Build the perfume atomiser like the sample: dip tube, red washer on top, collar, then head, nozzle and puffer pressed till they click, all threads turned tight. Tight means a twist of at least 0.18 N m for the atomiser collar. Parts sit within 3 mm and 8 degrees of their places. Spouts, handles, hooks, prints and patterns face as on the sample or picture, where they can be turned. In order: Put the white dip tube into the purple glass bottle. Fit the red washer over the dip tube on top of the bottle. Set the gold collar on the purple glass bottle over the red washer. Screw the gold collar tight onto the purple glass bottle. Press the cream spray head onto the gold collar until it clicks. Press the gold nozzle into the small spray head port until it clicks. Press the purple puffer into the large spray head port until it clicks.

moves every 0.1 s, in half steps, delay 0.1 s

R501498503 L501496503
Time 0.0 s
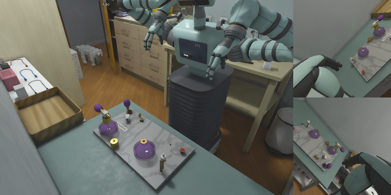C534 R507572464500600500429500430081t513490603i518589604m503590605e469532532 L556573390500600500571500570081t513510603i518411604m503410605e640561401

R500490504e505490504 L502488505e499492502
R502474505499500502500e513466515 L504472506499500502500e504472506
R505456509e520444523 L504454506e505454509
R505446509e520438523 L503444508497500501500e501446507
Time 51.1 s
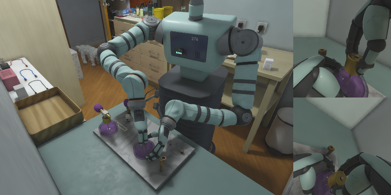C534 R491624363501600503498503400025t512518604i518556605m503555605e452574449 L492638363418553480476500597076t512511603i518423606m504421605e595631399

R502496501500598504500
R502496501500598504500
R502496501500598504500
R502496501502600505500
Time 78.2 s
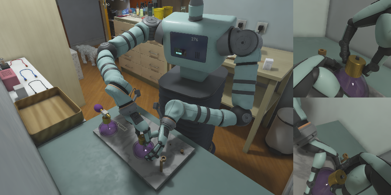C534 R490625364499600503558503419026t513520604i518559605m504558605e451571448 L492638363418553480476500597078t513513602i518423606m504422606e595631399

R503496503499598502500t502518495i499486496m500494498
R502496501499598502500
R502496501499598502500
R502496501499598502500
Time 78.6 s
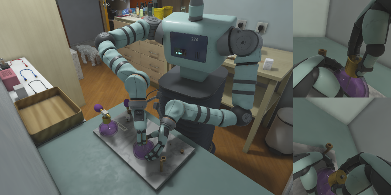C534 R491625364500600503488503401025t512521604i518559605m504557605e453561446 L492638363418553480476500597078t513513602i518424606m504422606e595631399

R502496501500600504500e568480452
R502496501500600504500
R502496501500598504500
R500494500503598503500
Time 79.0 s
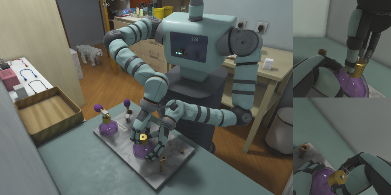C534 R491625364501600502424502435025t512520604i518558605m504557605e466557437 L492638363418553480476499597078t513513602i518423606m504422606e595631399

R499494502503600503500
R501496503501592503500
R503494503501556503500
R502494505501520503500t504518495
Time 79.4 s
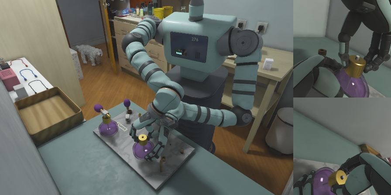C534 R491625364501600502400501502025t511520604i518558605m504557605e486559429 L492638363418553480476499597078t513513602i518423606m504422606e595631399

R500494504500504500500
hold
R500496504500498500500t503514497i500490498m500496499
R501496503500492500500t501505499i500497499m500499499
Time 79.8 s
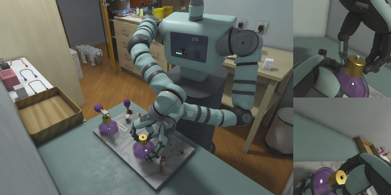C534 R491625364501600502401500511025t512520604i518558605m504557605e489560428 L492638363418553480476500597078t513513602i518423606m504422606e595631399

R501494503500488500500t500499500i500501500m500501500
R501496503500486500500t500499500m500501500
R499496502500480500500t500498500i500501500m500502500
R498496504501450498500t500498500i500502500m500502500
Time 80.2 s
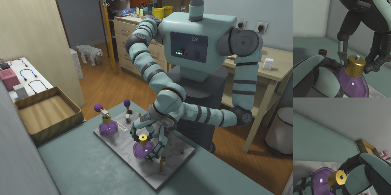C534 R491625364500600502400500504028t512519604i518560605m504558605e487559429 L493638363418553480476499597078t513513602i518423606m504422606e595631399

R498498504499418497500t500495500i500505500m500506500e419482527
R498498504499404497500i500504500
R500496504500400496500
R500498504500400496500t501499500
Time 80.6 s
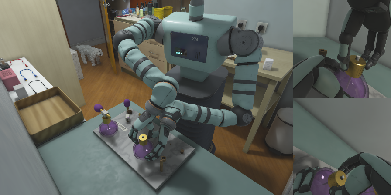C534 R491625364500600502412501452037t512515604i518564605m503563605e472556434 L493638363418553480476499597078t513513602i518423606m504422606e595631399

R499498502499400497500
R499498502499400497500e437520546
R499498502500400496500
R499498502500400496500
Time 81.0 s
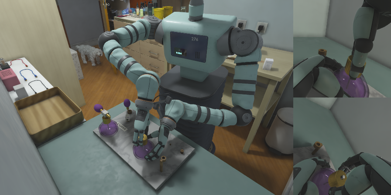C534 R491625364500600503470503405039t513514604i518565605m503565605e456560444 L492638363418553480476499597078t513513602i518423606m504422606e595631399

R499498502500400496500
R497498501500402496500
R498498499500402496500
R500498500500400496500
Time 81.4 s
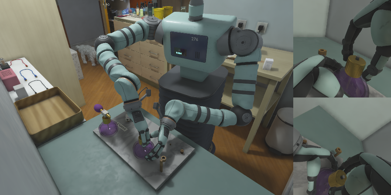C534 R491625364499600503544503410039t513514604i518565605m503565605e450567449 L492638363418553480476500597078t513513602i518423606m504422606e595631399

R504498502498402495500
R504498502497412497500
R502496501498422499500
R502496501500436500500
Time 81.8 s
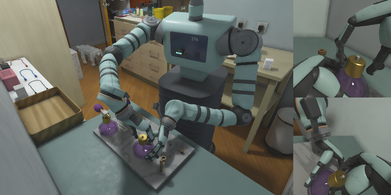C534 R490625364501600503589501454039t513514604i518565605m503565605e461576441 L492638363418553480476500597078t513513602i518423606m504422606e595631399

R503498503500464500500
hold
R499496506
hold
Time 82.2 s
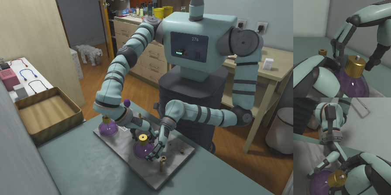C534 R491625363502600502599499490039t513514604i518565605m503565605e476573433 L493638363418553480476499597078t513513602i518423606m504422606e595631399

hold
Rt500504500i500496500m500496500
Rt500505500i500495500m500495500
Rt500505500i500495500
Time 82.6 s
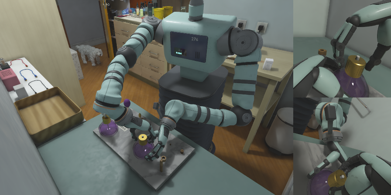C534 R491625364501600502599499490037t513514604i518564605m503564605e475573434 L492638363418553480476499597078t513513602i518423606m504422606e595631399

Rt500504500i500494500m500495500
Rt500504500i500494500m500495500
Rt500499500i500499500m500495500
Rm500495500
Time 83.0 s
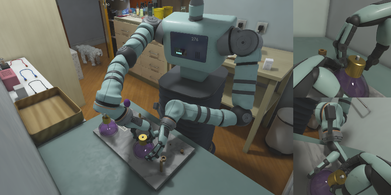C534 R491625363501600502599500489027t513518605i518559606m504558605e475573434 L492638363418553480476499597078t513513602i518423606m504422606e595631399

Rt500509498i499492498m500498499
Rt501519495i499485496m500495498
Rt502522494i499484495m500494497
hold
Rm500493497
R500496504499508502500
R498496504499536502500m501494498
R499496506499560502500t502523493i499483495m501493498
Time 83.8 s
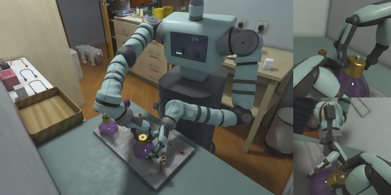C534 R491625363500600502599500489024t513520604i518557605m503555605e473574434 L492638363418553480476499597078t513513602i518423606m504422606e595631399

R499496506500576500500t503526491i499481493m501492497e413498555
R500496504500590500500t503529489i499479492m500491496
R500496504499600502500t504529489
R501496503499600502500i500479493m500491497
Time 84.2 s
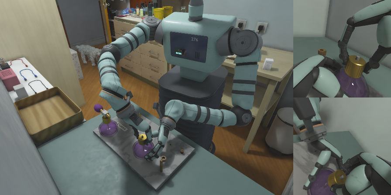C534 R490625364500600503583502444024t512520604i517557605m504556605e455573446 L492638363418553480476500597078t513513602i518423606m504422606e595631399

R503496503499598502500
R503496503499598502500
R503496503499600502500
R504496502499602502500
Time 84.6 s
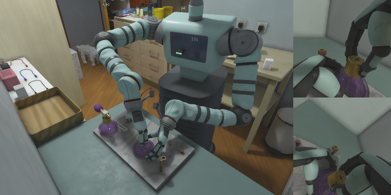C534 R490625364500600503523503403023t512521604i517558606m503556605e451560448 L492638363418553480476500597078t513513602i518424606m504422606e595631399

R502496501499604502500
R502496501501604503500
R502496501500604504500e586482447
R502496501502604505500 Li498520499m501510499
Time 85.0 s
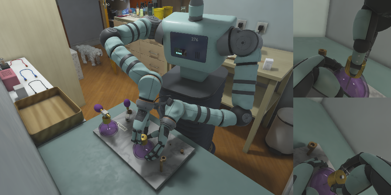C534 R490625364502600502440503420023t512520604i518557606m503555605e462555439 L492638363418553480476500597078t513513602i518423606m504422606e595631399

R502496501502604505500
R502496501500604504500
R501494503501594503500
R503494503501556503500
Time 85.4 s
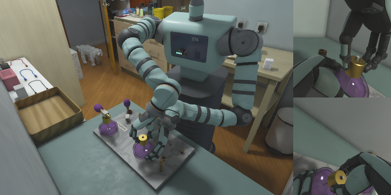C534 R491625364501600502401501485023t512520604i518557605m503555605e483555430 L493638363418553480476500597077t513513602i518423606m504422606e595631399

R503494503499518502500
hold
R498494504500500500500
hold
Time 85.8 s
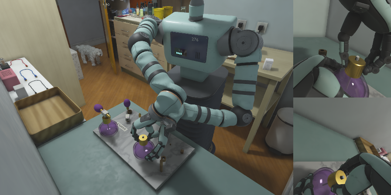C534 R491625364500600502400500510023t511520604i518557606m503555605e490558428 L493638363418553480476500597078t513513602i517423606m504422606e595631399

hold
Rt503521494i500485496m501494498
Rt501506499i500496499m500498499
Rt500499500i500501500m500501500
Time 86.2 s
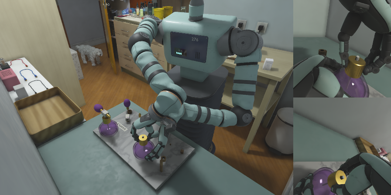C534 R491625364500600502400500510024t511520604i518557606m503556605e490558428 L493638362418553480476500597078t513513602i517423606m504422606e595631399

Rt500499500i499501500m500501500
R501496503t500499500i499502500m500502500
Rt500498500i500502500m500502500
Rt501495499i500506499m500506499
Rt501496500m500506500
Ri500503500
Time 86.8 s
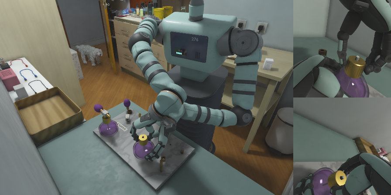C534 R491625364500600502401500510032t511516604i518562606m503560605e490558428 L493638363418553480476500597077t513513602i517424606m504422606e595631399

Rt501500500
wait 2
Rm501500500
hold
R498498504 Lt496474504i499520499
R497498503
hold
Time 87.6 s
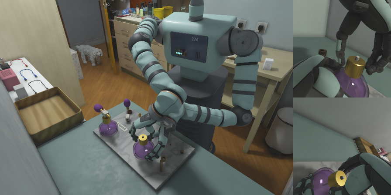C534 R491625364500600502400500510038t512514604i518565606m504564606e490558428 L493638363418553480476500597077t513513602i517424606m504422606e595631399

hold
hold
R501496503500494500500t500499501m500501500
R501496503500482500500
R498498504499450497500t500499500
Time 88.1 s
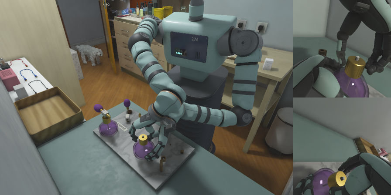C534 R491625364500600503400500508038t512514604i518565606m504564606e490558428 L493638363418553480476500597077t512513602i518424606m504422606e595631399

R498498504499416497500
R498496504499402497500
R498496504499400497500
R501496503500398496500e414506544 Lt498473504
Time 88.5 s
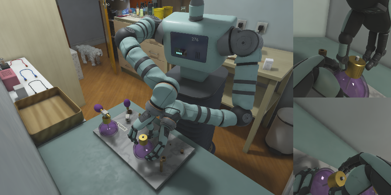C534 R491625364500600502407501464039t512513604i518565606m504565606e474554433 L493638363418553480476499597077t512513602i518424606m504422606e595631399

R501498503500398496500
R499498502500400496500
R499498502499406497500
R497496501498440499500
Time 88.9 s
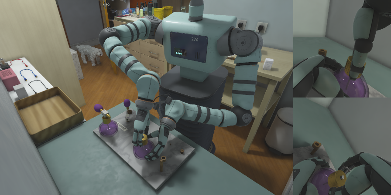C534 R491625364500600503458503409039t512513604i518565606m504565606e457556443 L492638363418553480476500597077t512512602i518424606m504422606e595631399

hold
R502498501
hold
hold
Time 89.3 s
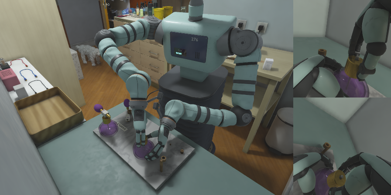C534 R490625364500600502493502400039t512513604i518565606m504565606e453558446 L492638363418553480476500597077t512512602i518424606m504422606e595631399

hold
hold
R502498501
hold
hold
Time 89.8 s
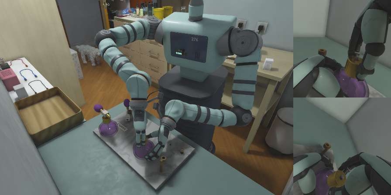C534 R491625364500600502492502400039t512513604i518565606m504565606e453559446 L492638363418553480476500597077t512512602i518424606m504422606e595631399

hold
Rt500505500i500494499m500494499
R501498503
Rt500505500i500494500m500495500
Rt500504500i500496500m500496500
